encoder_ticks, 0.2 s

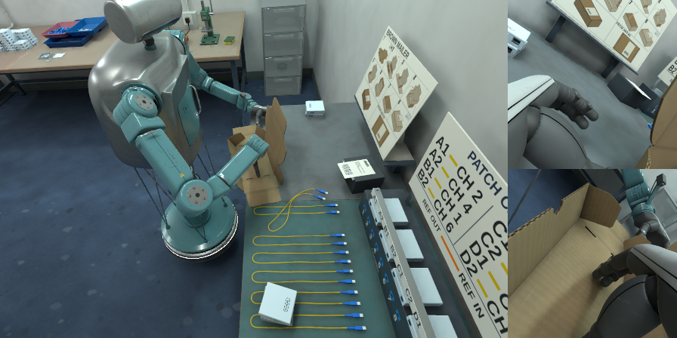R joints 49 43 -63 109 79 -60 -49, 392 -102 815, 8 3 -100, -14 99 2, 96, tips 15 -13 123, 21 106 124, 4 106 125. L joints 4 38 -27 97 134 -22 -22, 442 123 840, 7 -98 -16, -100 -7 0, 62, tips 15 -8 124, 21 -85 126, 4 -85 125. Torso joints 293. Base. Camera 456 -878 1621, -7 68 -73, 100 2 -7
2601,2540,1329,3284,2949,1360,1485,96,15,-13,123,21,106,124,4,106,125,2097,2475,1743,3155,3576,1792,1799,62,15,-8,124,21,-85,126,4,-85,125,293,0,0,2048

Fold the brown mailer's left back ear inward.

2602,2533,1322,3274,2939,1355,1490,96,15,-12,123,21,105,124,4,107,125,2098,2475,1743,3154,3576,1793,1800,62,15,-8,124,21,-85,126,4,-85,125,292,0,0,2048
